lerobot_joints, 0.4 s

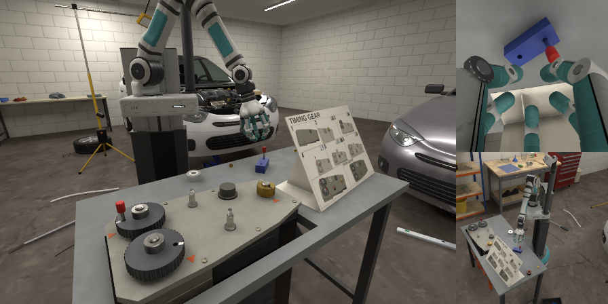R joints -63 26 122 -2 15 2, 294 456 149, 14 25 -96, 44 85 28, 42, tips 0 -29 146, 27 -9 146, 17 23 146, -17 23 146, -28 -9 146. Torso joints 745. Base. Camera 1139 197 385, -93 14 -33, 16 99 -2
{"j1.pos": -63.1, "j2.pos": 26.1, "j3.pos": 121.8, "j4.pos": -2.1, "j5.pos": 15.5, "j6.pos": 2.3, "grip.pos": 27, "thumb_x.pos": 0.0, "thumb_y.pos": -29.3, "thumb_z.pos": 146.3, "index_x.pos": 27.4, "index_y.pos": -9.3, "index_z.pos": 146.3, "middle_x.pos": 17.1, "middle_y.pos": 23.2, "middle_z.pos": 146.2, "ring_x.pos": -17.2, "ring_y.pos": 23.2, "ring_z.pos": 146.4, "little_x.pos": -27.8, "little_y.pos": -8.6, "little_z.pos": 146.1, "t1.pos": 745.4, "forward.pos": 0.0, "left.pos": 0.0, "turn_left.pos": 0.0}

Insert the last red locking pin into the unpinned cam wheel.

{"j1.pos": -66.8, "j2.pos": 30.4, "j3.pos": 119.0, "j4.pos": -0.6, "j5.pos": 13.4, "j6.pos": 0.6, "grip.pos": 27, "thumb_x.pos": 0.0, "thumb_y.pos": -29.4, "thumb_z.pos": 146.3, "index_x.pos": 27.5, "index_y.pos": -9.4, "index_z.pos": 146.2, "middle_x.pos": 17.1, "middle_y.pos": 23.3, "middle_z.pos": 146.1, "ring_x.pos": -16.6, "ring_y.pos": 22.9, "ring_z.pos": 146.3, "little_x.pos": -28.0, "little_y.pos": -8.6, "little_z.pos": 146.1, "t1.pos": 745.5, "forward.pos": 0.0, "left.pos": 0.1, "turn_left.pos": 0.0}
